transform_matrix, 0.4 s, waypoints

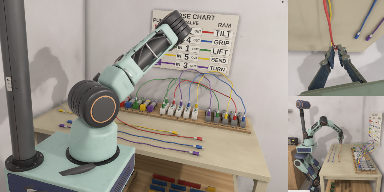R 481 278 885, -2 68 -74, -95 -23 -19, 13. Camera -521 -281 1295, 92 24 -31, 28 -96 7
matrix: 0.299 -0.954 -0.020 0.481 -0.699 -0.233 0.676 0.278 -0.650 -0.188 -0.736 0.885; gripper: 0.013

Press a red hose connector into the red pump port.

matrix: 0.625 -0.779 0.048 0.517 -0.706 -0.539 0.459 0.248 -0.332 -0.321 -0.887 0.924; gripper: 0.000
